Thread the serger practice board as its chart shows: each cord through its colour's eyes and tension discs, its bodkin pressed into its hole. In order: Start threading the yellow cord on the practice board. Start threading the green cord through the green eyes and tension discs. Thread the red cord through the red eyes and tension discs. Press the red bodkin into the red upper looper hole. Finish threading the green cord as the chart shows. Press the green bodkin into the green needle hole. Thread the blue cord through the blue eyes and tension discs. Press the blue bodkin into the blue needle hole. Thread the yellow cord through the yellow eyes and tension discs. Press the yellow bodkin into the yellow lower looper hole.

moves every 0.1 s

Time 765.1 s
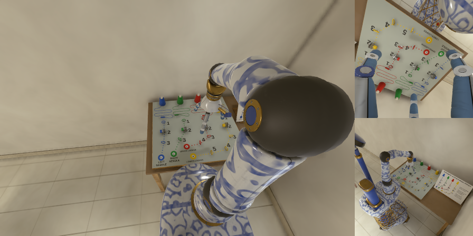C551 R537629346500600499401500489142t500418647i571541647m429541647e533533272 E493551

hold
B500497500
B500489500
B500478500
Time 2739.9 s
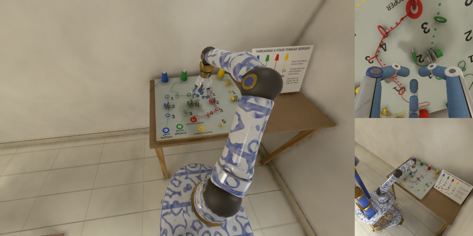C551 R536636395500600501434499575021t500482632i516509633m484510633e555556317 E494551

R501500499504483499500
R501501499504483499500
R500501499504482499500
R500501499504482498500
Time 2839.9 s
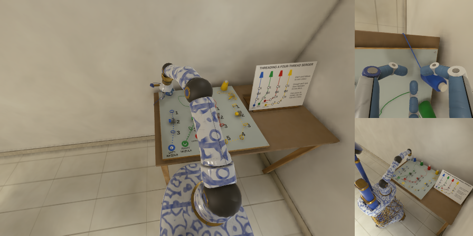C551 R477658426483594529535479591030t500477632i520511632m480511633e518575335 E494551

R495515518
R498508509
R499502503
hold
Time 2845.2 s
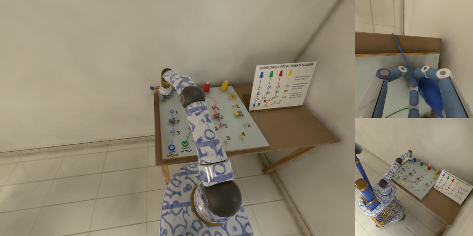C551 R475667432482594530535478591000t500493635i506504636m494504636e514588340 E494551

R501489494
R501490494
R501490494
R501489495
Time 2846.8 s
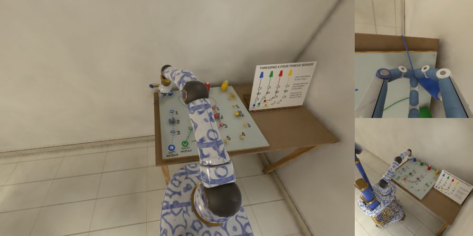C551 R476661428482594530535478591000t500493635i506504636m494504636e516580337 E494551

hold
hold
R504498498501498499500
R507496495501496498500
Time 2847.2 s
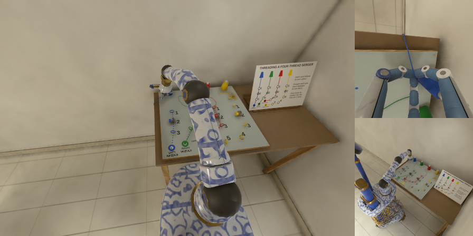C551 R477660427483594530533477591000t500493635i506503636m494504636e516579336 E494551

R510495494502495498500
R511495493502495497500
R513494492502495497500
R514494491503494496500e513484493
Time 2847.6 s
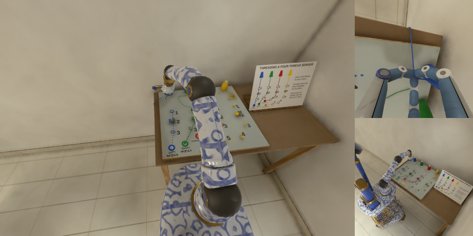C551 R482658424484593532525472593000t500493635i506504636m494504636e520573334 E494551

R516494491503493496500e513485492
R517493492502493496500
R517494492503492496500
R517495493503492496500
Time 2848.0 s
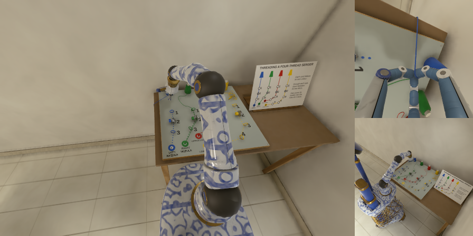C551 R489655421486593535512467594000t500493635i506504636m494504636e525566330 E494551

R518495494502493496500
R518495495501493495500
R519496495501493495500
R519497496501493495500
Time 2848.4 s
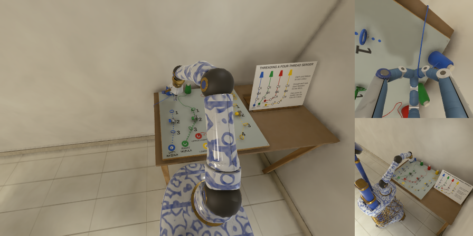C551 R497654418488593536499464593000t500493635i506504636m494504636e529562327 E494551

R519497497501494495500
R519497498501494496500
R520498499501493496500
R520499499501493495500
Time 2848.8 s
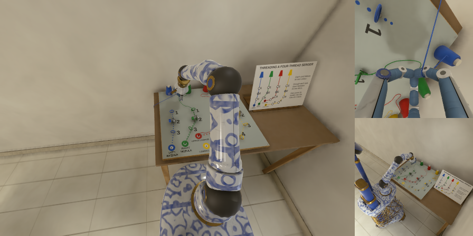C551 R506653418491593536487463592000t500493635i506504636m495504636e533560325 E494551

R519498500501493495500
R519498500501494496500
R520498500501495497500
R520498501501496497500
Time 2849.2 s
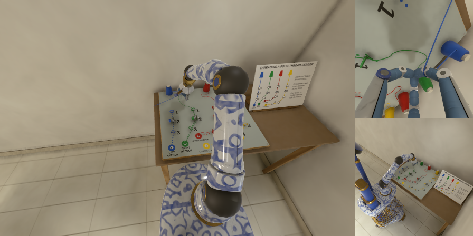C551 R514652418493593537477463590000t500493635i507504636m495504636e537559324 E494551

R519499501501496497500
R520499501500496497500
R520499501500497497500
R520499502501497497500
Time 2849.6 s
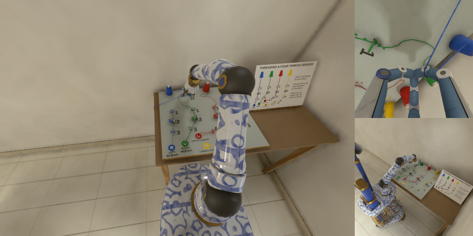C551 R523652418495593537471463588000t500493635i507504636m495504636e541559324 E494551

R519499502501496497500
R519499502500496497500
R516499502500497497500
R514499501501498498500
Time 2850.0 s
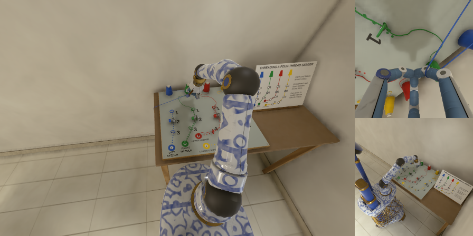C551 R530652419497593537464464586000t500493635i507504636m495504636e545559323 E494551

R513499501501498498500
R511499501500498498500
R507500501
hold
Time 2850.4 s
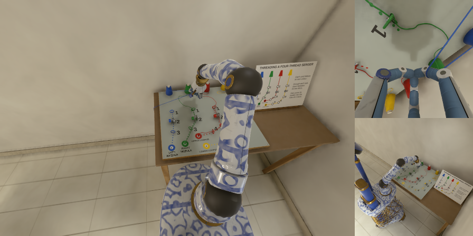C551 R534652420498593537462465585000t500494635i507504636m495504636e546559323 E494551

hold
hold
hold
hold
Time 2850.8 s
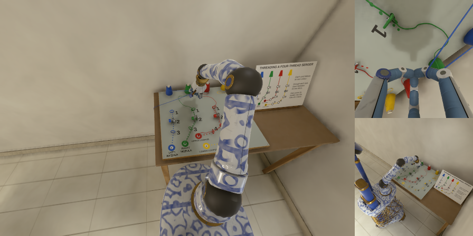C551 R534652419498593537462465585000t500493635i507504636m495504636e546559323 E494551

hold
hold
hold
hold
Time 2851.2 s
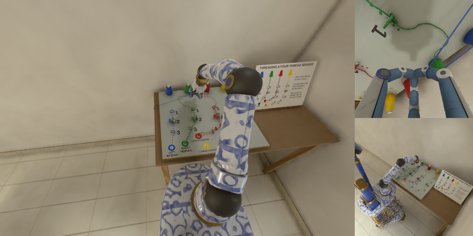C551 R534652419498593537462465585000t500493635i507504636m495504636e546559323 E494551

hold
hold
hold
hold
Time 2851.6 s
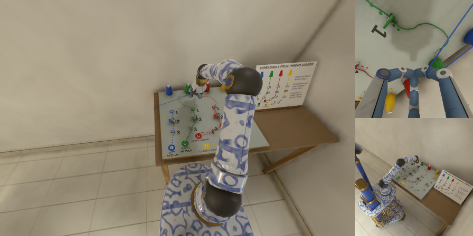C551 R534652419498593537462465585000t500493635i507504636m495504636e546559323 E494551

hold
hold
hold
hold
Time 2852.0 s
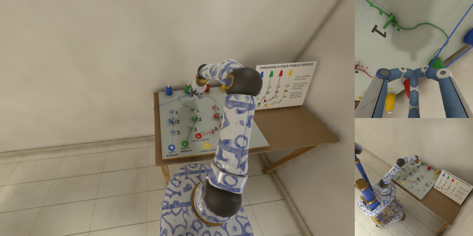C551 R534652419498593537462465585000t500493635i507504636m495504636e546559323 E494551

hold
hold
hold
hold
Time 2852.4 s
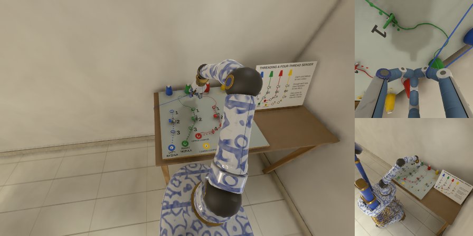C551 R534652419498593537462465585000t500493635i507504636m495504636e546559323 E494551

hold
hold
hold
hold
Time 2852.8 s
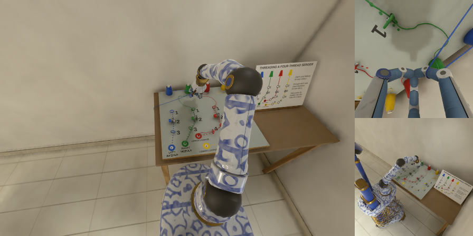C551 R534652419498593537462465585000t500493635i507504636m495504636e546559323 E494551

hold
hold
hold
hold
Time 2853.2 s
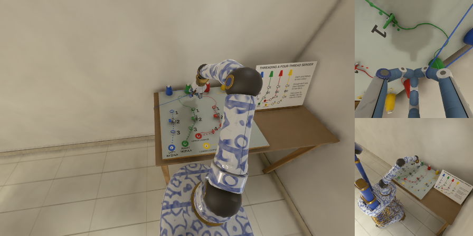C551 R534652419498593537462465585000t500493635i507504636m495504636e546559323 E494551

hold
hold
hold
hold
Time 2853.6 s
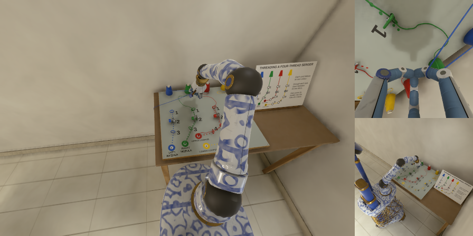C551 R534652419498593537462465585000t500493635i507504636m495504636e546559323 E494551

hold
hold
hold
R502499500
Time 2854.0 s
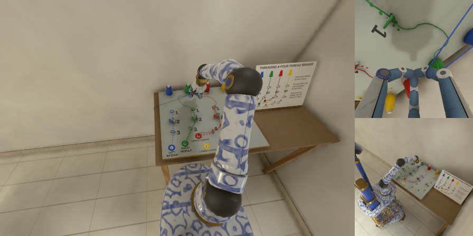C551 R534652419498593537462465585000t500493635i507504636m495504636e546559323 E494551

R504499501
R506500501
R506500501
R507500501
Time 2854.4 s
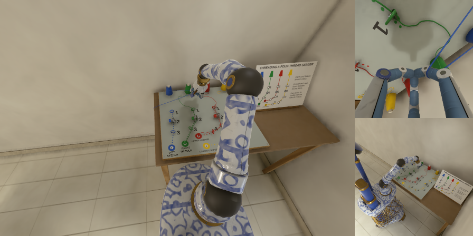C551 R536652420498593537462465585000t500494635i507504636m495504636e547560323 E494551

R508500501
R508500501
R508500501
R507500502500500499500
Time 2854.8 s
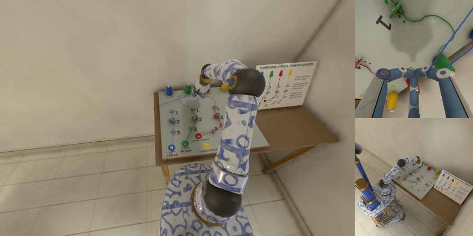C551 R540652421499593537462465585000t500494635i507504636m495504636e549560324 E494551

R508500502
R509500502
R509500502
R509499502
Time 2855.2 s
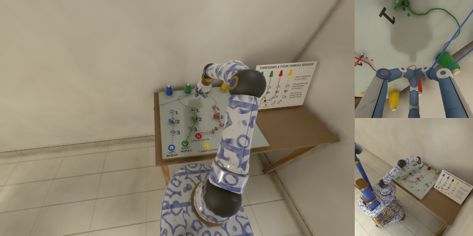C551 R543652422499593537461466586000t500494635i507504636m495504636e550561324 E494551

R509499502
R509500501
R509501501500500499500
R509500502
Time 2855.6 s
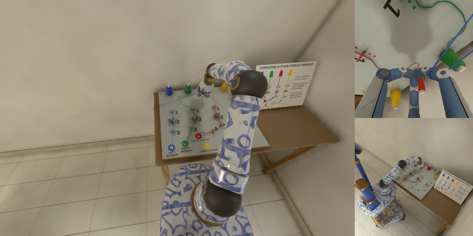C551 R547652422500593537461466586000t500494635i507504636m495504636e552562324 E494551

R509500502
R509500502
R509500502
R509500502
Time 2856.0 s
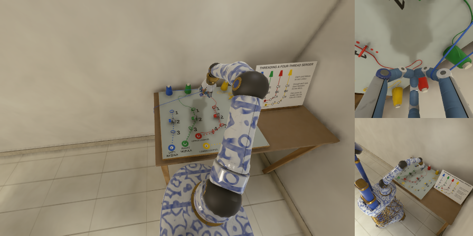C551 R551653423500593537461466586000t500494635i507504636m495504636e554563325 E494551

R509500501501500499500
R509500501
R509500502
R509500502
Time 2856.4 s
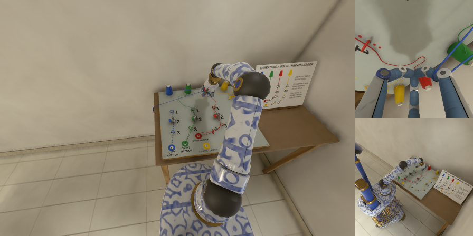C551 R555653424501593538461466585000t500494635i507504636m495504636e555564325 E494551

R509501502
R509501501
R509500501
R509500502500500499500
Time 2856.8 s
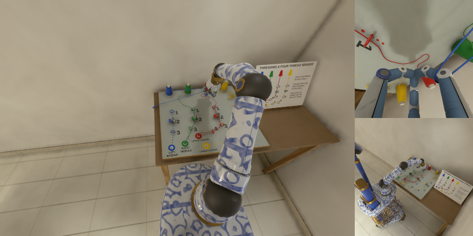C551 R559653425501593538461466585000t500494635i507504636m495504636e557565325 E494551

R509500502
R508500502
R509500501
R509501502
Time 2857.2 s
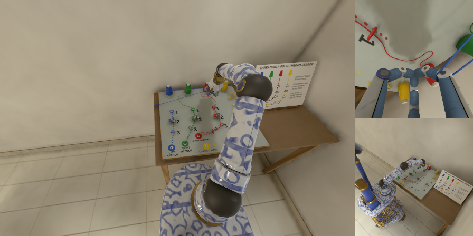C551 R562653425502593538460466585000t500494635i507504636m495504636e558566326 E494551

R509501502
R508500501500501499500
R508500501
R509500502
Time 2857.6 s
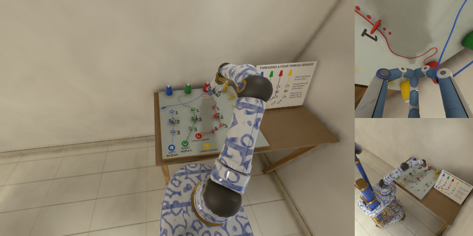C551 R566654426503593537461467586000t500494635i507504636m495504636e559568326 E494551

R510500502e508504500
R509500501
R508501501
R508501501500500499500
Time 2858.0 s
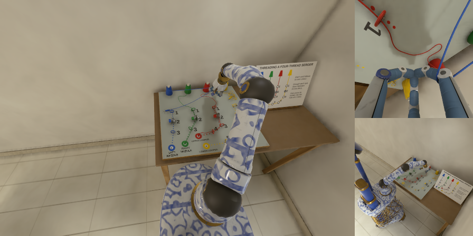C551 R570654427503593537461467586000t500494635i507504636m495504636e562569327 E494551

R509500501
R509500501
R509500502
R508500502
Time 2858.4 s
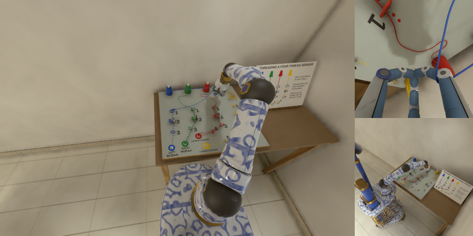C551 R574654427504593537461467586000t500494635i507504636m495504636e564571327 E494551

R507500501500500499500
R507500501
R507500501
R507500501
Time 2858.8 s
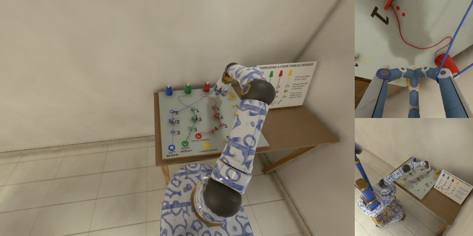C551 R577654428505593537460467586000t500494635i507504636m495504636e565572327 E494551

R506500501
R505500501
R505500500500500499500
R505500500
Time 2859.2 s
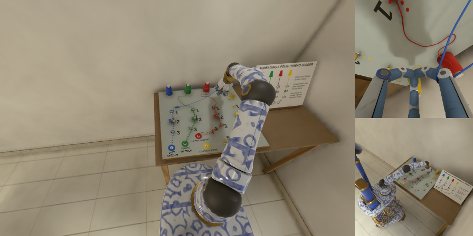C551 R579654428505593537460468586000t500494635i507504636m495504636e565573328 E494551

R504499501
R504500501
R503500501
R503499500
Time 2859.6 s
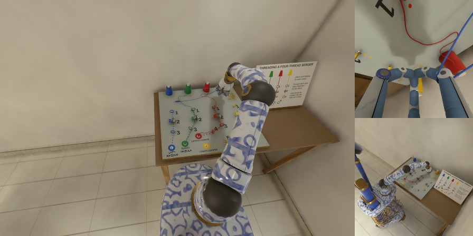C551 R581654428505593537460468586000t500494635i507504636m495504636e566574328 E494551

R503499500
R502500500
hold
R500500500
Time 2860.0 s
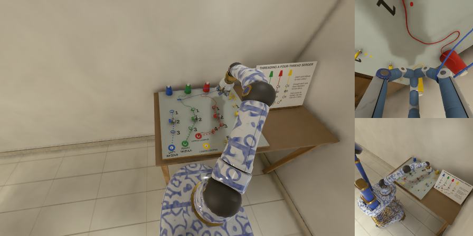C551 R582655428505593537460468586000t500494635i507504636m495504636e566574328 E494551

hold
hold
hold
hold
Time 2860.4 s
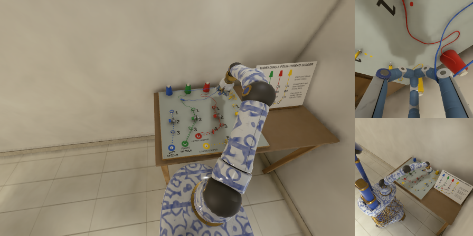C551 R582654429505593537460468586000t500494635i507504636m495504636e566574328 E494551

hold
hold
hold
hold
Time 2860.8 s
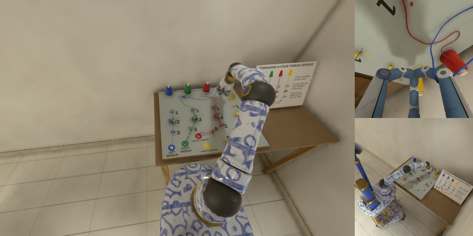C551 R582654429505593537460468586000t500494635i507504636m495504636e566574328 E494551

hold
hold
hold
hold
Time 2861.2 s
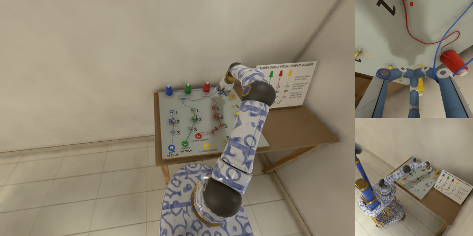C551 R582654429505593537460468586000t500494635i507504636m495504636e566574328 E494551

hold
hold
hold
hold
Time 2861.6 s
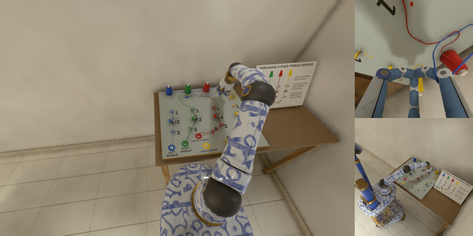C551 R582655429505593537460468586000t500494635i507504636m495504636e566574328 E494551

hold
Rt500505496i493496495m507495494
Rt500500497i498499496m502498496
Rt500492498i505503497m494503497
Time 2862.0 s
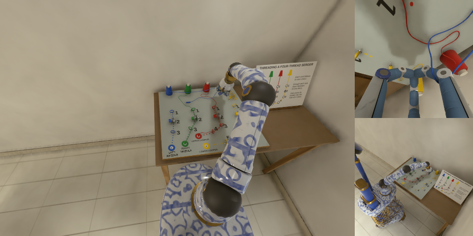C551 R582654429505593537460468586000t500492634i507504635m494504635e566574328 E494551

Rt500488499i509506497m489506497
Ri509506499
Rt500494499
Rt500498499
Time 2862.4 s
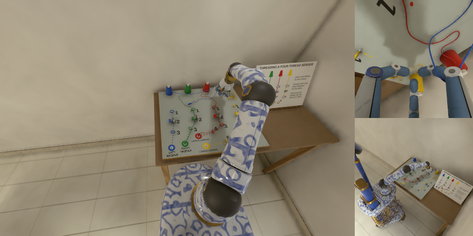C551 R582654429505593537460468586021t500481633i516509633m484509633e566574328 E494551

hold
R497499499499500500500
R485499496496500501500
R473498493493500502500
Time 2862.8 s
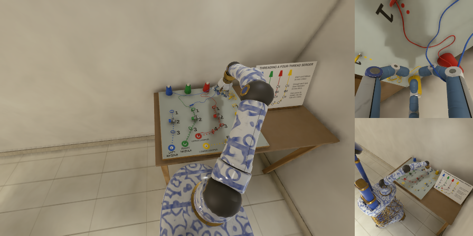C551 R577654427504594534460471587022t500481632i517510633m484510633e565574328 E494551

R463498491491500503500
R457499489490500503500
R454501490492500502500
R453503491495500502500
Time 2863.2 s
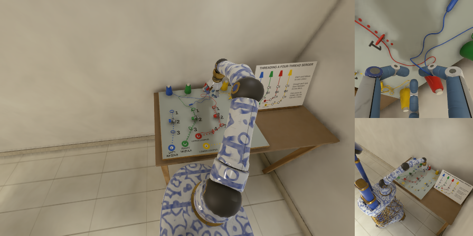C551 R558654423501597522461480590022t500481632i517510633m484510633e557572330 E494551

R453504493496500502500
R453505494496499501500
R454507496496499501500
R454508498497500501500
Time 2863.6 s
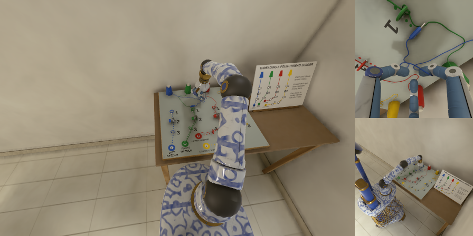C551 R538657421500599517461484591022t500481632i517510633m484510633e548571332 E494551

R454509500498500501500
R456509501498500501500e482511509
R463508502498500501500
R473507502
